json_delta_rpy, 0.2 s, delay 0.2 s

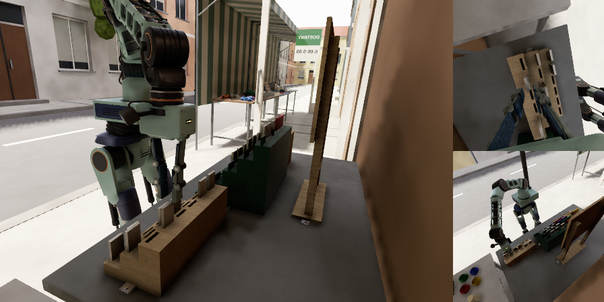R 482 -467 184, 0 1 -100, -100 5 0, 24. Base. Camera 763 -888 422, -33 90 -29, 93 36 4

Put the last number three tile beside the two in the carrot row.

{"arm": {"position": {"x": 0.7, "y": -0.3, "z": -7.1}, "rotation": {"roll": -0.1, "pitch": -0.6, "yaw": 0.5}}}
